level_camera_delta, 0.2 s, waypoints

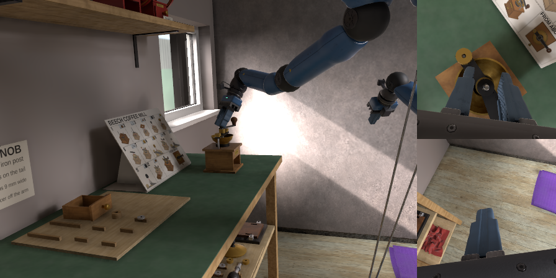R 665 239 1523, -9 71 70, 99 -1 13, 0. L 40 221 1547, -47 85 -25, -45 1 89, 34. Base. Camera 1219, -1 18 98, 100 6 0

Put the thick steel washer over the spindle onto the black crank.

R500500500500500500501 L503485501 B500500500
